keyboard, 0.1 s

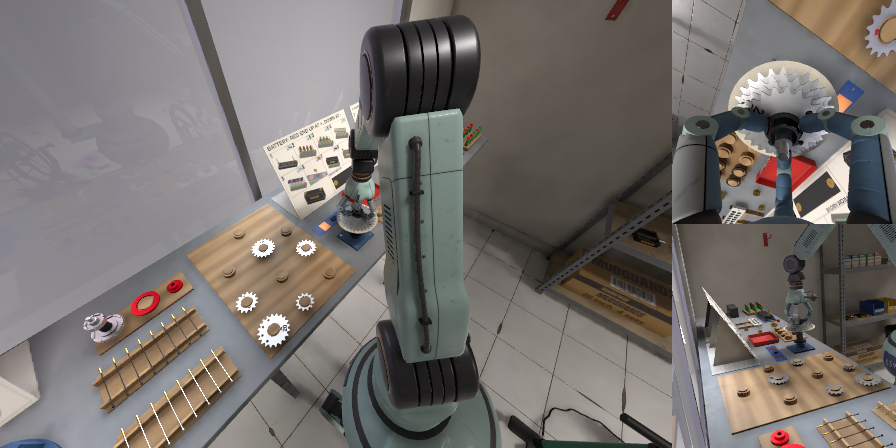R 72 556 548, 0 100 0, -74 0 68, 38, tips 0 -28 133, 23 14 133, -23 13 133. Base. Camera 673, 0 74 67, 100 0 0

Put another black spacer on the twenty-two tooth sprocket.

> f1 x15
